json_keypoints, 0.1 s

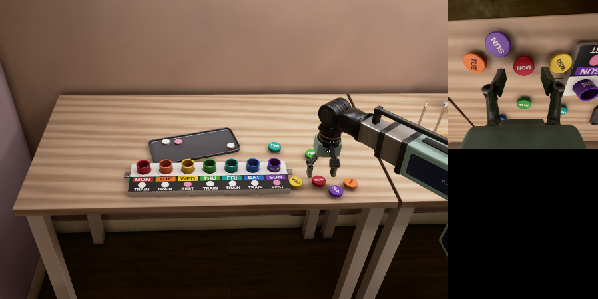R 376 -443 901, 0 0 -100, 100 1 0, 63. Base. Camera 753 573 1842, -5 -77 -64, -100 4 3
{"arm": {"points": [376.4, -442.8, 1021.5, 334.7, -443.5, 901.5, 417.7, -442.3, 901.4]}, "base": [0.0, 0.0, 0.000]}

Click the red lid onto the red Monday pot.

{"arm": {"points": [376.0, -443.5, 1014.9, 334.7, -444.2, 894.8, 417.7, -442.9, 895.0]}, "base": [0.2, 0.0, 0.000]}
